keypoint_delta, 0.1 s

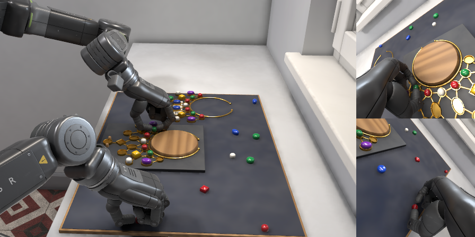R -63 484 501, 0 100 0, 95 0 30, 6, tips 17 32 107, 18 62 108, 7 43 74, -10 40 66, -21 39 59. L -54 473 793, 0 100 0, -98 0 -20, 1, tips 18 -35 106, 18 -58 108, 6 -45 63, -10 -42 56, -22 -41 51. Base. Camera 491, 0 48 88, 100 -1 0

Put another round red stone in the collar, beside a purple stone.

R500501500506500501496500497t500504500i500496500m500500500r500500500l500500500 L500501500495500500504500501t500501500i500499500m500500500r500501500l501500501 B500500500
